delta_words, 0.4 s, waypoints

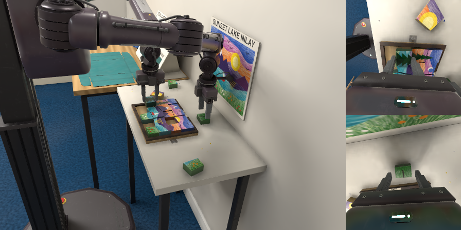R 152 596 994, 1 100 0, 26 0 -97, 65. L -73 582 1064, 0 100 0, 96 0 28, 42. Base. Camera 1445, 2 53 85, 100 -4 0

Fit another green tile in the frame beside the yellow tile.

R down 20 tipaway 0 close 40 L down 19 tipaway 0 open 15 B500500500
